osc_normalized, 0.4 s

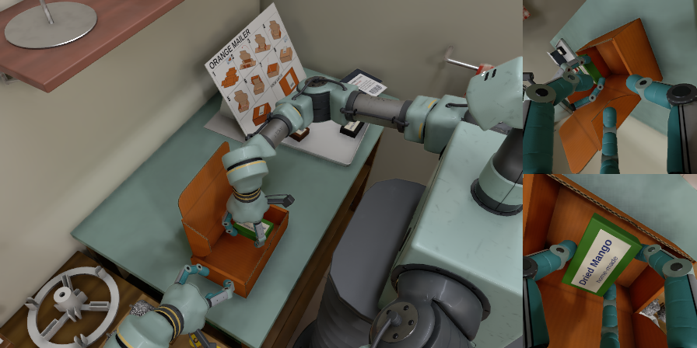R 426 24 111, -1 0 -100, -2 100 0, 66, tips 0 -49 147, 32 19 151, -32 18 152. L 405 201 159, 3 -79 -61, -2 61 -79, 44, tips 0 30 146, 26 -15 147, -26 -15 146. Base. Camera 137 451 933, 33 -55 -76, -86 -51 -1

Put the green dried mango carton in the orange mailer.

[0.067, 0.171, -0.398, 0.008, -0.005, 0.019, 0.27, 0.000, 0.000, 0.000, 0.000, 0.000, 0.000, 0.000, 0.000, 0.000, -0.001, 0.002, 0.000, 0.000, 0.000, 0.000, 0.38, 0.000, 0.000, 0.000, 0.000, 0.000, 0.000, 0.000, 0.000, 0.000, 0.000, 0.000, 0.000]
